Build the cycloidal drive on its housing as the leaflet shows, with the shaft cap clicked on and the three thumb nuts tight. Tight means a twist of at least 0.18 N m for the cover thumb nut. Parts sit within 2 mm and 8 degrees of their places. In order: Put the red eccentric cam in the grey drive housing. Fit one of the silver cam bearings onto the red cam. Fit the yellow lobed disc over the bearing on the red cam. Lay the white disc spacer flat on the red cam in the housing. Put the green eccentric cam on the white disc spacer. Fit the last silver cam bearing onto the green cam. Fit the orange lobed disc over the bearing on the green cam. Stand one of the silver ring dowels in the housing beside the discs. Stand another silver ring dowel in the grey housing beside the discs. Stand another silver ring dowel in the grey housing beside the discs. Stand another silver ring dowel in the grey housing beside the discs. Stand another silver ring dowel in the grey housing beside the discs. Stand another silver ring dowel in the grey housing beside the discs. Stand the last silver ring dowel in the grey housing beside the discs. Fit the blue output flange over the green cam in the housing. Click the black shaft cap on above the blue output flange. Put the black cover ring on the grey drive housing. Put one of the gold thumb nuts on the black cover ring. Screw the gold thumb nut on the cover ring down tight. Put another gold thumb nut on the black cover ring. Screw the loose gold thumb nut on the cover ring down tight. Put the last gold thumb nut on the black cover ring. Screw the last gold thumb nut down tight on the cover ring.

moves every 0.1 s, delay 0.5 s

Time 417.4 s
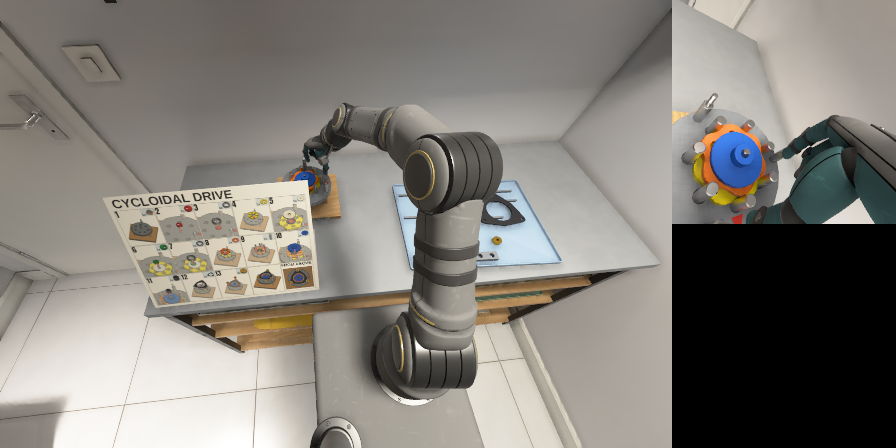C557 R490636388500600501429500570036t513507605i513575605m505537563e536558305 E494557

R556510505500525500500t500505499i500494499
R557511505500525500500t501514496i501486496m500500498
R557511505500525500500t500501500i500499500m500500501
R557511505500525499500t501508498i501493498m500500499
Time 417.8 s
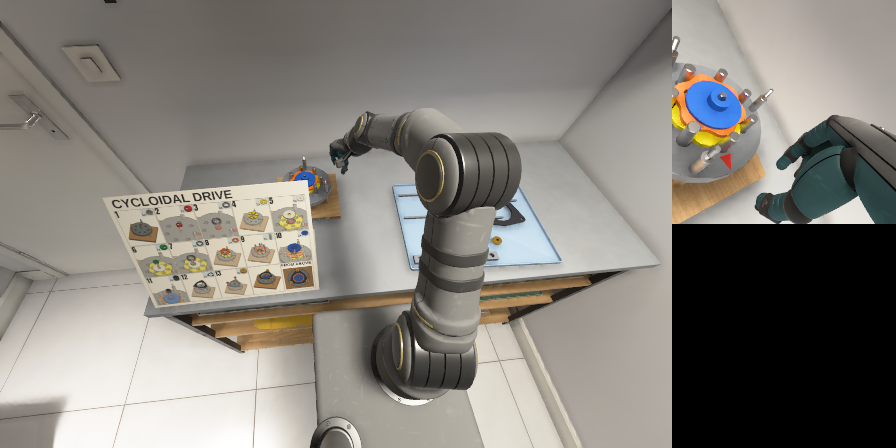C557 R507640390500600500449500586016t513520604i513561605m505537563e538556301 E494557

R556510505500525499500t499492503i499508503m500500502
R556510505500524499500i499506502
R556511505500524500500
R556511505500525500500
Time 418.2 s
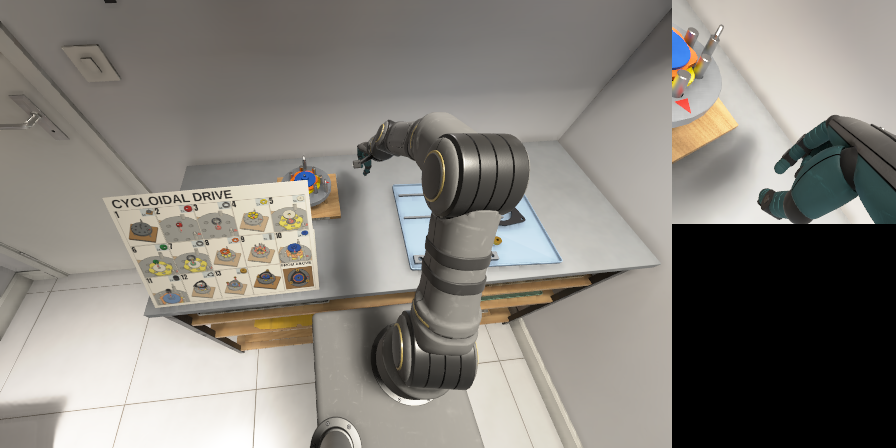C557 R525643391500600500475500597006t513526603i513553604m505537561e539555300 E494557

R556511505500525500500
R556510505500525499500
R556510505500525499500
R556510505500525499500
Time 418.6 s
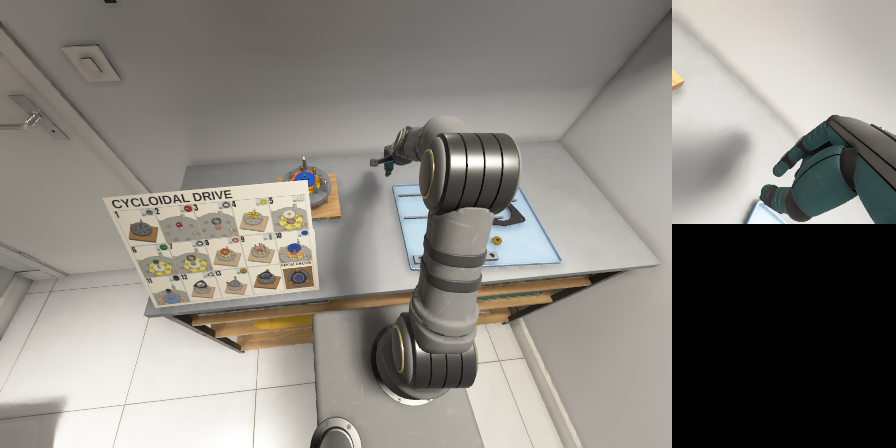C557 R543647393500600500503500600007t513526604i513554605m505536562e538556302 E494557

R556511505500525499500
R556511504500524499500
R556511505500524499500
R556510505501525500500e500532525
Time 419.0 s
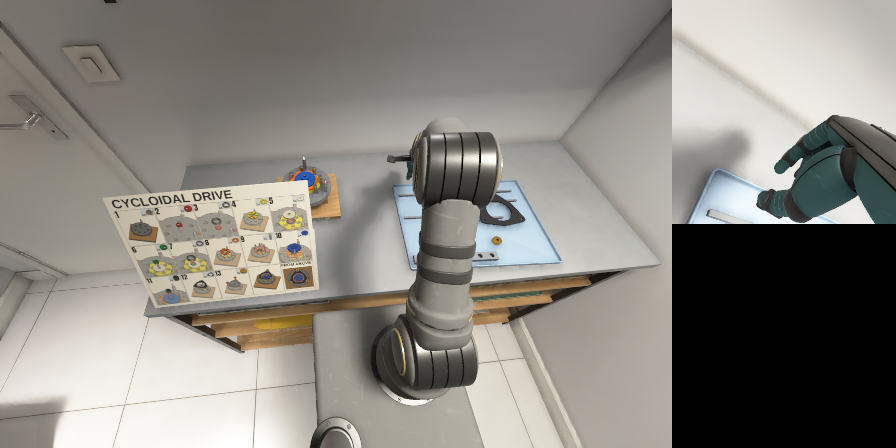C557 R561650394499600500530501595012t512523605i513556605m505537562e537559307 E494557

R555510505501525500500
R554510505501525499500
R552510504500523499500
R548510504500521499500
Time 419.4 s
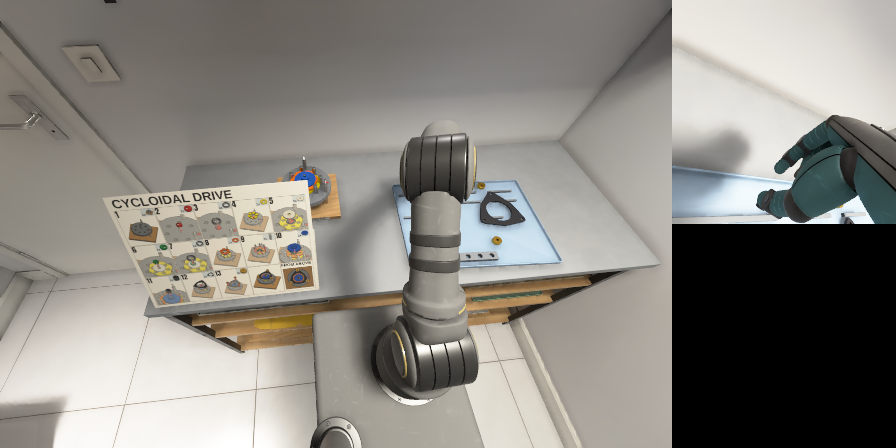C557 R579654396500600499555501583012t512522605i513556605m505537562e536566313 E494557

R542508503500518500500
R534507503500515500500
R525505502500511500500
R518504501500508499500
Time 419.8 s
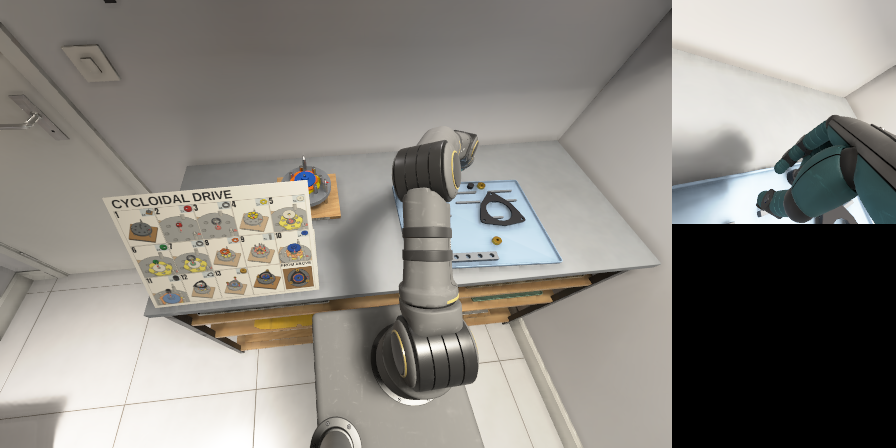C557 R597657397499600500576501565012t512522605i513556605m505537562e537577321 E494557

R510502501
hold
hold
hold
